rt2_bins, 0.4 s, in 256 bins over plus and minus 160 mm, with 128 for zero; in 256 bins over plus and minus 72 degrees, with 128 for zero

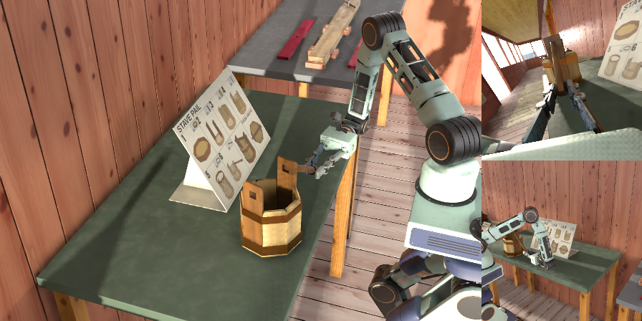R 383 -35 903, 23 97 -5, 97 -23 0, 26. Base. Camera 63 1266 1856, 32 -76 -57, -93 -37 -3

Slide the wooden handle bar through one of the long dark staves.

0 127 126 132 125 129 127 254 128 128 128
